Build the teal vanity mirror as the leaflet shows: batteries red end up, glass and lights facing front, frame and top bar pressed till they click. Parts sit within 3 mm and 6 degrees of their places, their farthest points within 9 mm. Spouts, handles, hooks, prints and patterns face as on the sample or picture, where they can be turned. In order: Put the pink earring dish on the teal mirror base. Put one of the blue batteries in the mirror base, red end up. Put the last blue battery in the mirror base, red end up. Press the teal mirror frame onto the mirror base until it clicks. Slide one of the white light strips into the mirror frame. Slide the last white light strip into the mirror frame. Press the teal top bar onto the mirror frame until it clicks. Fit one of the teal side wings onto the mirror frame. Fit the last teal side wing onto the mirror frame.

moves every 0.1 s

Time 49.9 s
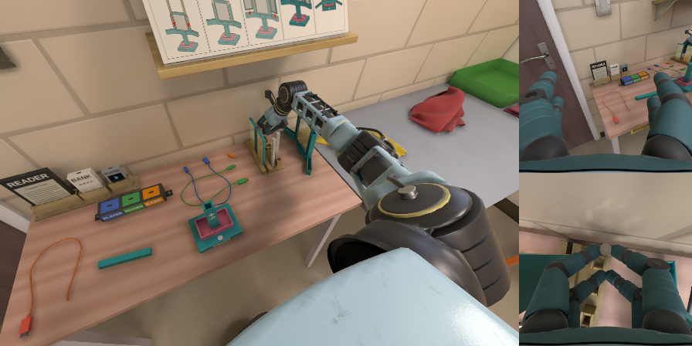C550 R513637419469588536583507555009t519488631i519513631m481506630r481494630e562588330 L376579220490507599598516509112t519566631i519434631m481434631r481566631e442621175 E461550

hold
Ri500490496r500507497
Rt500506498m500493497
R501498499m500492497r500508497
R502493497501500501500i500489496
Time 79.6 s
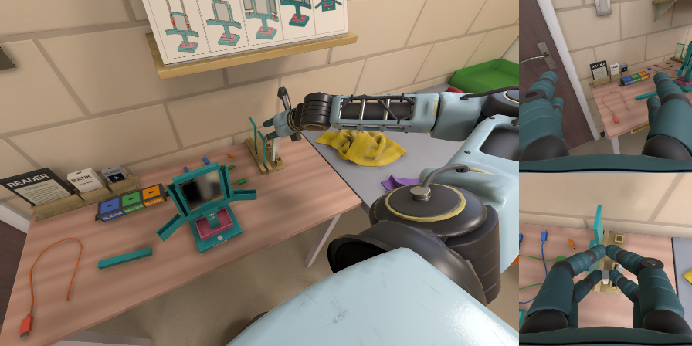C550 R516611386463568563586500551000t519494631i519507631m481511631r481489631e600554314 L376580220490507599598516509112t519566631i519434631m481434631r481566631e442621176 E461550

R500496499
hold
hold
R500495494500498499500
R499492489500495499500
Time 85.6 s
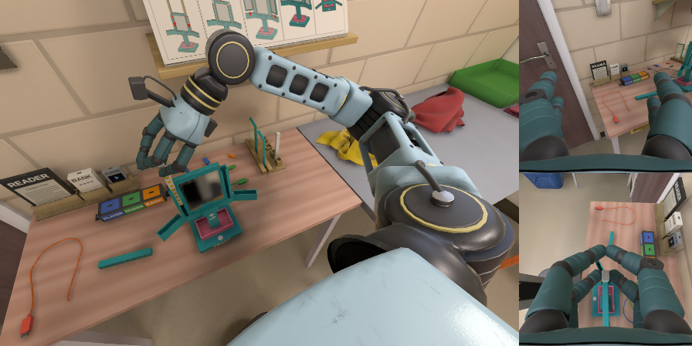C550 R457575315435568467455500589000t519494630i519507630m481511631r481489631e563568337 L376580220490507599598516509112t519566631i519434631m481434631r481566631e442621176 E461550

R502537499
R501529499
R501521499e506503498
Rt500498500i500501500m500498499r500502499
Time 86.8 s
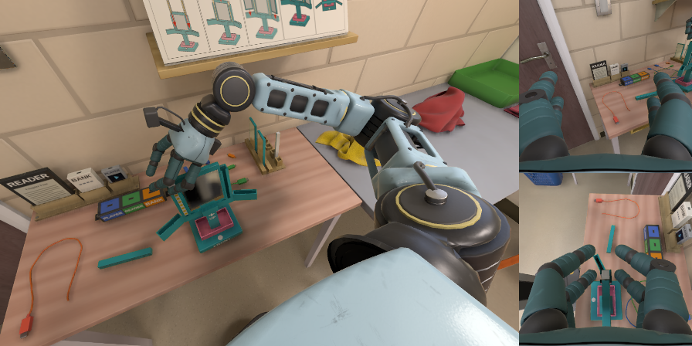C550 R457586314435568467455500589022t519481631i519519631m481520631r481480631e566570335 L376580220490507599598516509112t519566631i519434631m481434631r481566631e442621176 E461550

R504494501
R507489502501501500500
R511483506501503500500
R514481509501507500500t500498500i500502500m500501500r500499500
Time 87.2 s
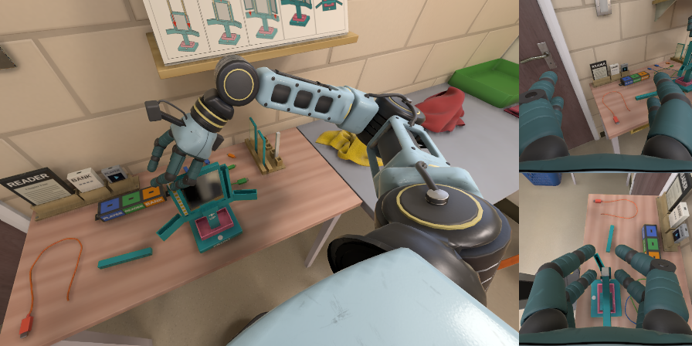C550 R459583316434569469456499590023t519481631i519519631m481520631r481480631e568569335 L376580220490507599598516509112t519566631i519434631m481434631r481566631e442621175 E461550

R519480515500512499500
R524481520500516499500
R529482526500520499500
R532485530500522500500
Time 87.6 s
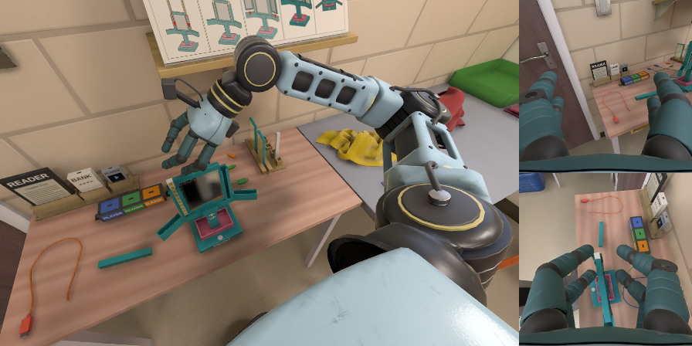C550 R466577322430569481472499596026t519479631i519521631m481521631r481479631e575565333 L376580220490507599598516509112t519566631i519434631m481434631r481566631e442621175 E461550

R533488531500524500500
R533492532500524500500
R532497532500525500500
R531501532500525501500
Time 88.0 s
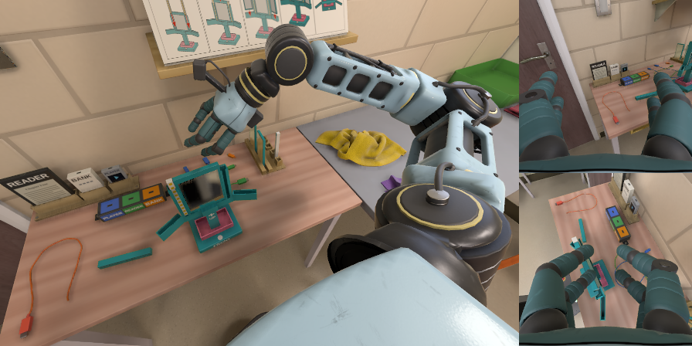C550 R476575333428569499498500600026t519479631i519521631m481521631r481479631e587560326 L376580220490507599598516509112t519566631i519434631m481434631r481566631e442621176 E461550

R531505532500525501500
R531509531500524501500
R531512530501524501500
R530514529501524501500
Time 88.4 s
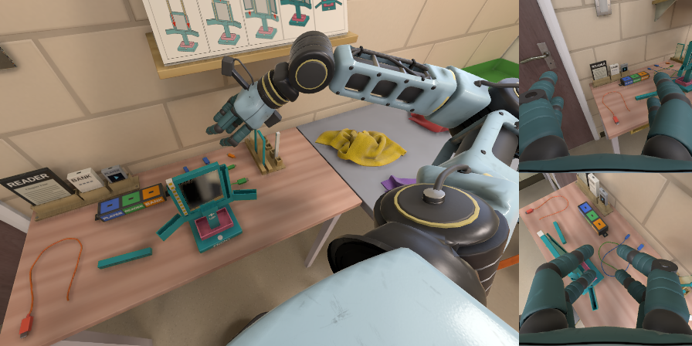C550 R484577342428568516521500598026t519479631i519521631m481521631r481479631e597554318 L376580220490507599598516509112t519566631i519434631m481434631r481566631e442621176 E461550

R528515528501524501500
R525516526501523500500
R522515523500520500500
R519514520501518500500
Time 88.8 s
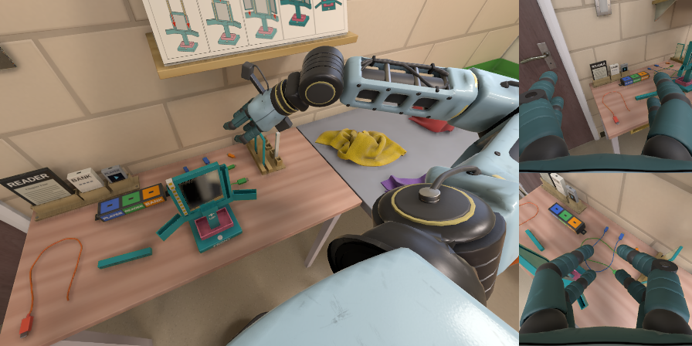C550 R493582352435567535546500589026t519479631i519521631m481521631r481479631e602550311 L376580220490507599598516509112t519566631i519434631m481434631r481566631e442621176 E461550

R517511517501515500500
R513510513501513501500
R509506508
R505503504500505500500
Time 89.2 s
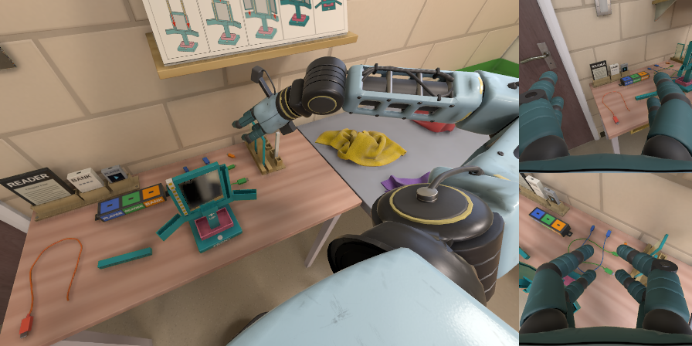C550 R497585356439566543557499582026t519479631i519521631m481521631r481479631e603548309 L376580220490507599598516509112t519566631i519434631m481434631r481566631e442621176 E461550

hold
hold
hold
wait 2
Re500493499
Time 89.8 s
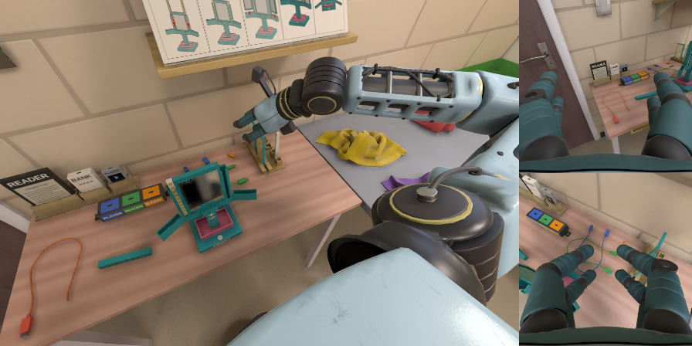C550 R497586356440567544558499581026t519479631i519521631m481521631r481479631e603548309 L376580220490507599598516509112t519566631i519434631m481434631r481566631e442621176 E461550

Re498484498
R501500499e498476496
Re498471494
Re495466493
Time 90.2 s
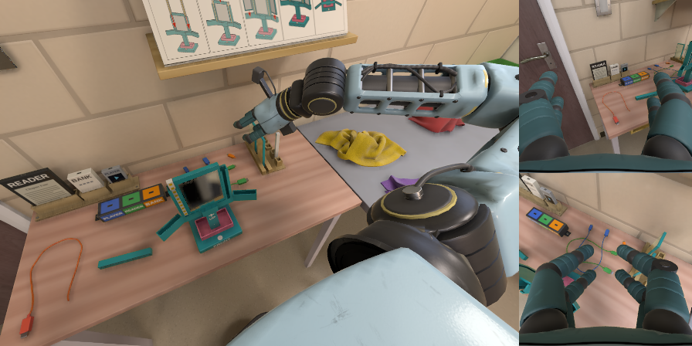C550 R497586356440567544558499581026t519479631i519521631m481521631r481479631e603543308 L376580220490507599598516509112t519566631i519434631m481434631r481566631e442621176 E461550

Re491460492
Re487455491
Re483450489
R501501501500501500500e483458491
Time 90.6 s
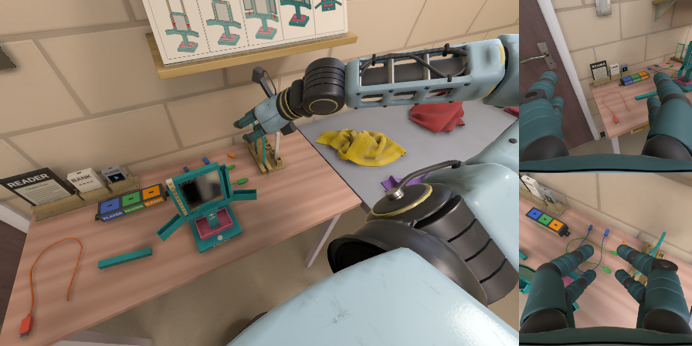C550 R498586356440567544559499581026t519479631i519521631m481521631r481479631e600530305 L376580220489507599598516509112t519566631i519434631m481434631r481566631e442621176 E461550

R503505503500503501500e488474495
R507508507500507501500
R511511511500511501500
R515513515500515500500
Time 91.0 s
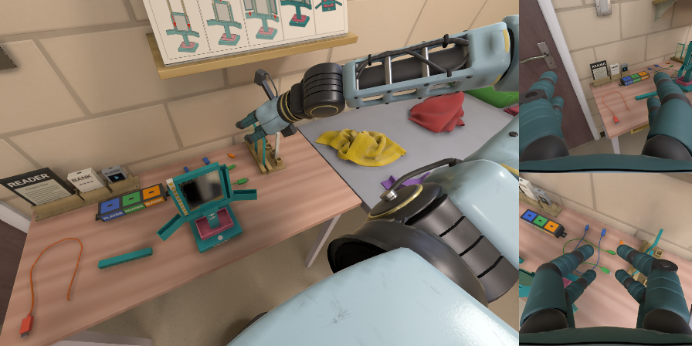C550 R499587358442567546562500579026t519479631i519521631m481521631r481479631e597525305 L376580220490507599598516509112t519566631i519434631m481434631r481566631e442621176 E461550

R517515518500519500500
R519516521500522500500
R519517523501525501500
R519518523501526500500
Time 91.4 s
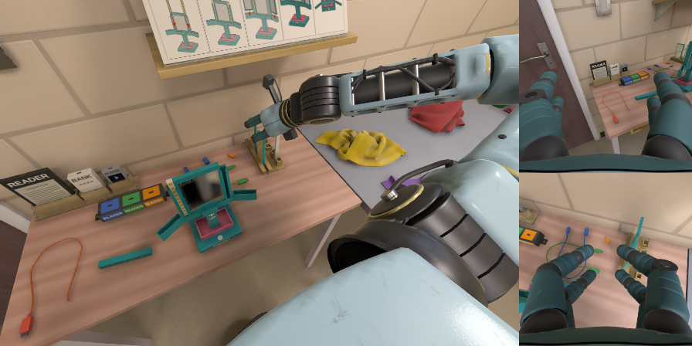C550 R505593365453567558578500563026t519479631i519521631m481521631r481479631e598531308 L376580220490507599598516509112t519566631i519434631m481434631r481566631e442621176 E461550

R519518523501527500500
R518517522501527500500
R517516521501527500500
R515515520501527500500
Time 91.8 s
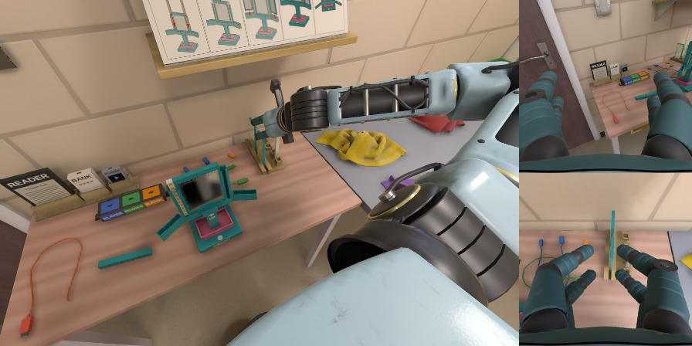C550 R510598371469566568591500542026t519479631i519521631m481521631r481479631e598543314 L376580220490507599598516509112t519566631i519434631m481434631r481566631e442621176 E461550

R514515519500527500500
R513514518500528500500
R513514517499528499500
R511513515499528499500e471580510
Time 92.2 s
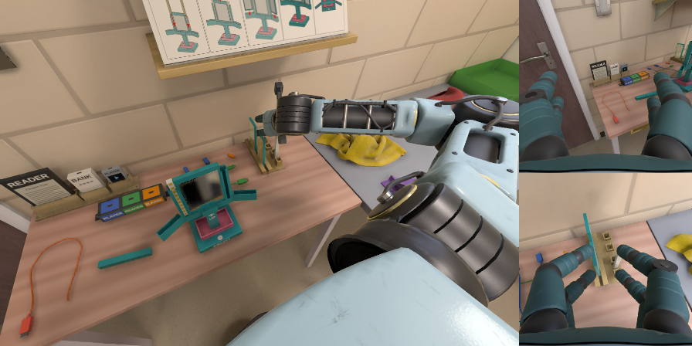C550 R515603378492566574599500511026t519479631i519521631m481521631r481479631e594564320 L376580220490507599598516509112t519566631i519434631m481434631r481566631e442621176 E461550

R509512514499527499500e463575507
R507511513500527499500e457569504
R506510512500527500500e454562501
R504509511500527500500e449554500
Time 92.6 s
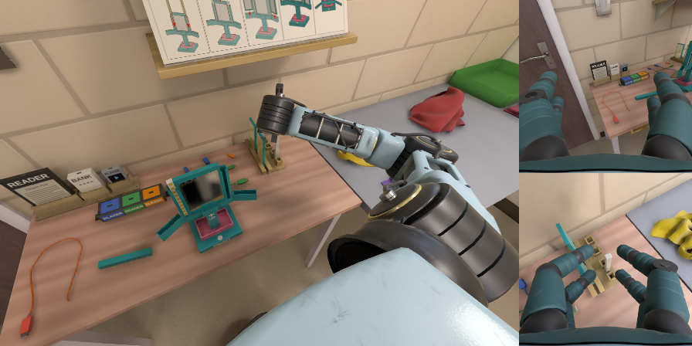C550 R518606383510567574599500486026t519479631i519521631m481521631r481479631e583586322 L376580220490507599598516509112t519566631i519434631m481434631r481566631e442621176 E461550

R503508510499527500500e447547499
R502507510499527499500e445539498
R501507509499527499500e446531499
R499505510500526500500e432537488
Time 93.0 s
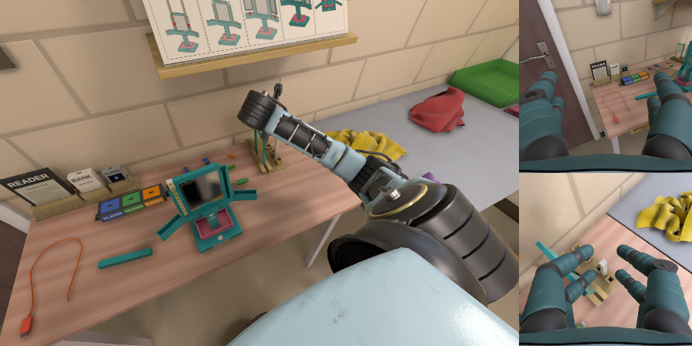C550 R520609387533568566589500455026t519479631i519521631m481521631r481479631e567599322 L376580220489507599598516509112t519566631i519434631m481434631r481566631e442621176 E461550

R499505508500526500500e421540478
R499505507499526500500e418533475
R499507504498526499500e426518480
R498506503498524499500e438504488
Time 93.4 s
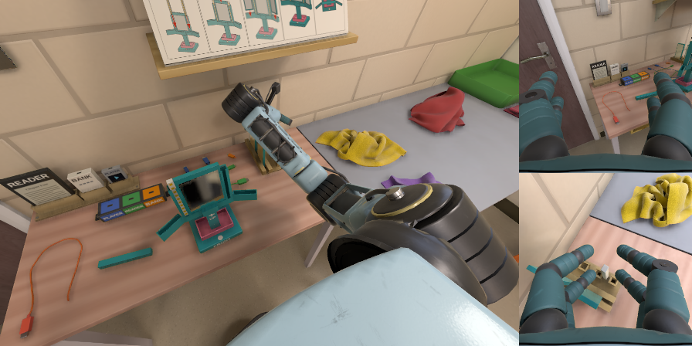C550 R520610390549568554573501432026t519479631i519521631m481521631r481479631e544609316 L376580220489507599598516509112t519566631i519434631m481434631r481566631e442621176 E461550

R498505502499522499500e450496493
R498504502500519500500e460493496
R498503502500516500500e468491498
R498502501500513500500
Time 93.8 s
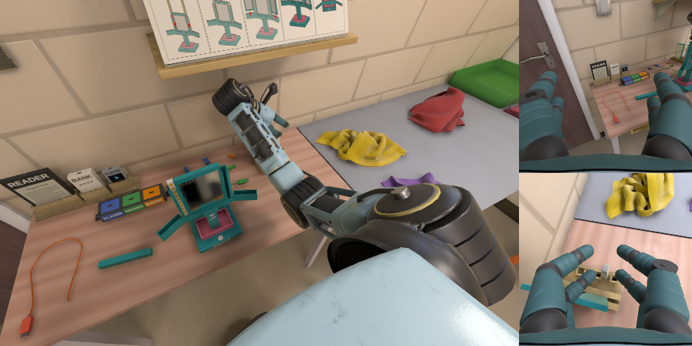C550 R520612390560569541556500417026t519479631i519521631m481521631r481479631e530607315 L376580220489507599598516509112t519566631i519434631m481434631r481566631e442621175 E461550

R499501501500510499500e480493500
R500501500500507499500
hold
hold
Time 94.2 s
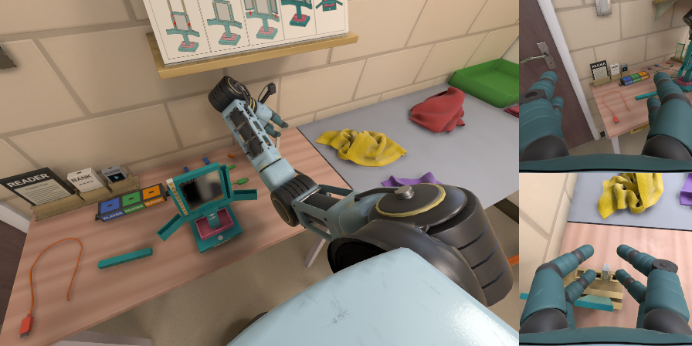C550 R519612391564568535548499412026t519479631i519521631m481521631r481479631e525605315 L376580220490507599598516509112t519566631i519434631m481434631r481566631e442621175 E461550

hold
hold
R503503501t500501500i500499500m500498500r500502500
R506507502501501501500t500505499i500494499m500493498r500507498e497502496
R509512503501502501500t500501500i500499500m500499500r500501500e497503494
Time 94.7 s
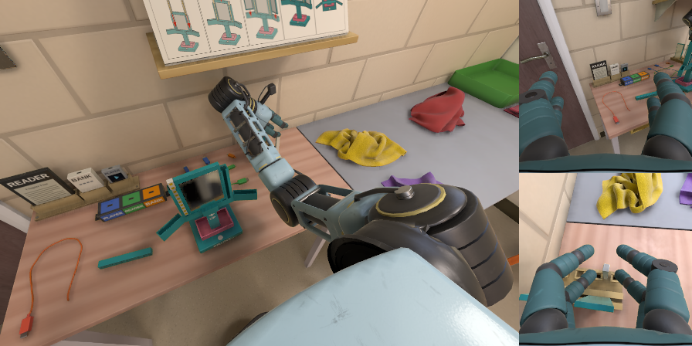C550 R520612391564568535548499412024t519480631i519520631m481519631r481481631e525605314 L376580220490507599598516509112t519566631i519434631m481434631r481566631e442621175 E461550

R510513503t500501500i500499500e496504493
R508512503e496503494
R507510502500501500500t500505500i500496500m500495500r500505500e495502494
R504507501r500505500e494501495
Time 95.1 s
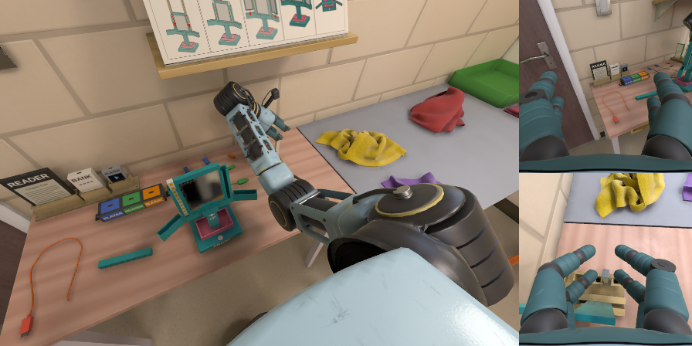C550 R522617392565568534546500411021t519481631i519519631m481519631r481481631e524607312 L376580220490507599598516509112t519566631i519434631m481434631r481566631e442621176 E461550

R503504500t500505500i500495500r500506500e493501495
Rt500505500i500496500m500495500r500505500
Rt500505500i500496500m500495500r500505500
Rt500505500i500496500m500495500r500505500
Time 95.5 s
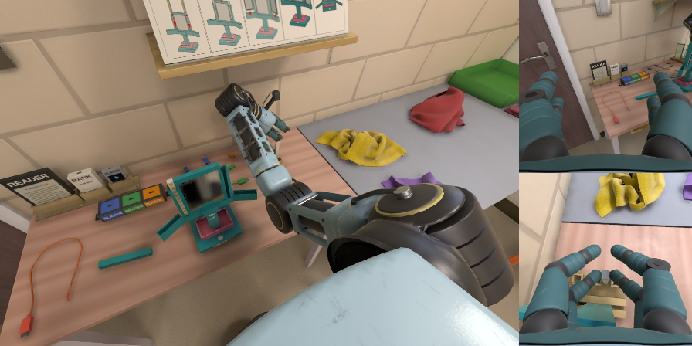C550 R523618392565568533546500411009t519488631i519513631m481512631r481488631e522607311 L376580220490507599598516509112t519566631i519434631m481434631r481566631e442621175 E461550

Rt500505500i500496500m500499500r500501500
Rt500505500i500496500m500500499
Rt500505500i500496500m500500499r500500499
Rt500502500i500500501m500498499r500503499
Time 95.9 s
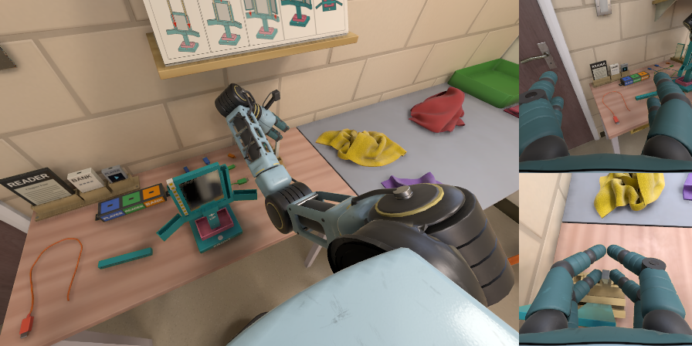C550 R523618392565568533546500411000t519494631i519509631m481513631r481488632e522607311 L376580220490507599598516509112t519566631i519434631m481434631r481566631e442621176 E461550

Rt500502498i500496498m500492497r500508497
R501495500t500503498i500495497m500491497r500509497
R501490499t500504498i500493497m500490497r500509497e494496500
R501481499t500502499i500496499m500493498r500507498e488493500
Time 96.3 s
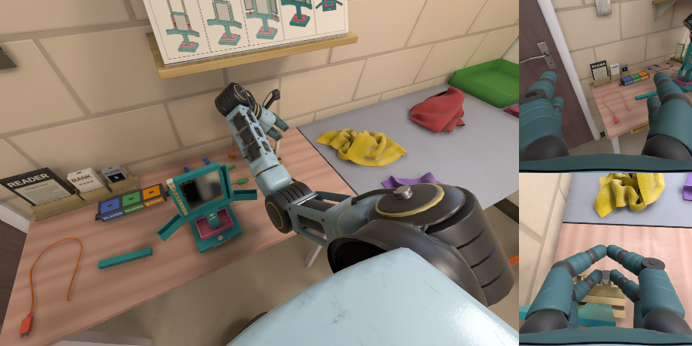C550 R523617392565568534546500411000t519495630i519508630m481511631r481489631e522607311 L376580220490507599598516509112t519566631i519434631m481434631r481566631e442621175 E461550

R501475499m500493498e484492499
R501477499501495499500e485497494
R501484498502490498500e489504487
R501491497502486497500e492510480
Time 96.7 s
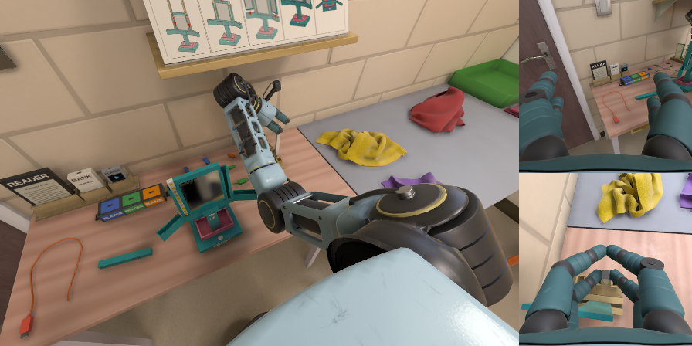C550 R523610392564568536549501413000t519495630i519508631m481511632r481489632e517606310 L376580220490507599598516509112t519566631i519434631m481434631r481566631e442621175 E461550

R501495496502484497500e494513476
R501497496502484497500e497513479
R501498497502486497500
R501499497501488498500
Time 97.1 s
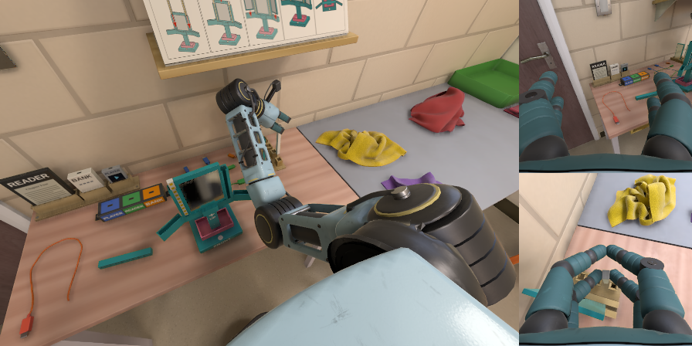C550 R522609391559565548563501422000t519495630i519508631m481511632r481489632e516609303 L376580220490507599598516509112t519566631i519434631m481434631r481566631e442621176 E461550

R501499497501491499500
hold
hold
hold
